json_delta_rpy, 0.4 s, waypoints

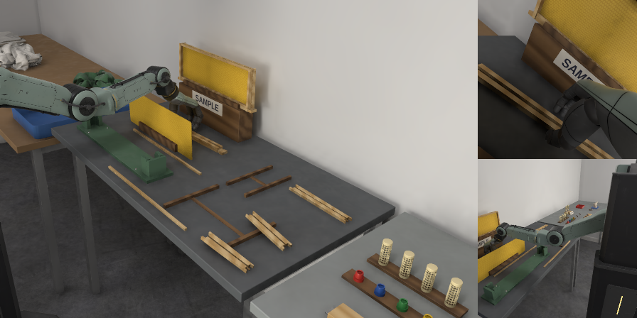R 39 827 28, 0 0 -100, 12 99 0, 42, tips 20 26 149, 27 87 150, 5 87 150, -16 87 145. Base. Camera 1278 -399 779, -55 70 -46, 77 63 4

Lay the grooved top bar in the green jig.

{"arm": {"position": {"x": 0.0, "y": 0.1, "z": -7.3}, "rotation": {"roll": 0.1, "pitch": 0.0, "yaw": 0.0}, "grip": 0.36, "thumb": {"thumb_x": 0.0, "thumb_y": 0.9, "thumb_z": 0.0}, "index": {"index_x": 0.0, "index_y": -1.5, "index_z": 0.0}, "middle": {"middle_x": 0.0, "middle_y": -1.0, "middle_z": 0.0}, "ring": {"ring_x": 0.0, "ring_y": -1.0, "ring_z": 0.0}}, "base": {"forward": -0.1, "left": 0.0, "turn_left": 0.0}}
